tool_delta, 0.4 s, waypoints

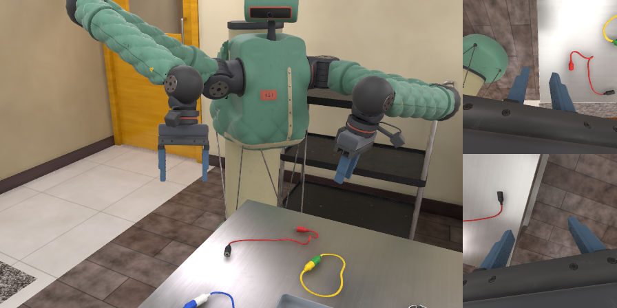R -110 378 803, -1 96 -27, -100 -3 -5, 85. L 275 401 854, -17 98 10, -67 -4 -74, 32. Camera 536, 0 37 93, 100 0 0

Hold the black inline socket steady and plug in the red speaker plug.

R548399623495526522447 L478592598490482448499
